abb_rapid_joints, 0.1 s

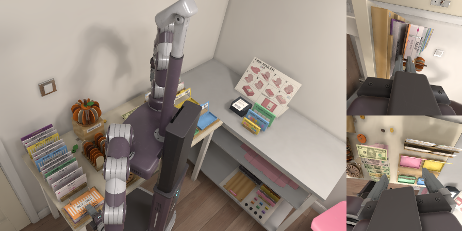R joints 58 7 11 130 0 32 -59, 205 -421 371, 0 0 -100, 1 -100 0, 94. L joints 119 93 29 65 -137 -73 85, 132 358 69, 92 -32 -20, 19 -7 98, 12. Torso joints 885. Base. Camera -369 819 1434, 22 -67 -71, -89 -44 13
T_ROB_R: MoveAbsJ [58.2,7.1,11.3,129.6,0.4,32.2,-59.0], vmax, fine, tool0;
T_ROB_R: g_MoveTo 94.0;
T_ROB_L: MoveAbsJ [119.1,92.7,29.3,65.2,-137.2,-73.0,84.8], vmax, fine, tool0;
T_ROB_L: g_MoveTo 11.8;
Set_torso [885.3];
Set_base [0.0,0.0,0.0];

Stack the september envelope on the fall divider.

T_ROB_L: MoveAbsJ [119.4,92.7,29.1,65.1,-137.6,-73.2,85.0], vmax, fine, tool0;
Set_base [0.1,0.0,0.0];
